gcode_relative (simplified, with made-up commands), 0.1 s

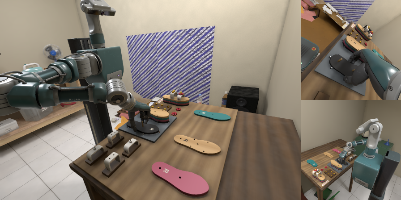R 379 -179 36, 5 0 -100, 13 99 1, 49, tips 15 11 124, 24 73 125, 6 76 125, -10 44 56, -22 42 51. Base. Camera 698 -644 390, -44 81 -39, 89 45 -9

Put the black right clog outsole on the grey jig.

G91 G1 X0.2 Y0.2 Z-0.8 A0.0 B0.0 C0.0 S33.9
M100 (thumb) -0.9 -5.0 1.0
M100 (index) -0.6 2.4 -0.1
M100 (middle) -0.1 1.5 0.6
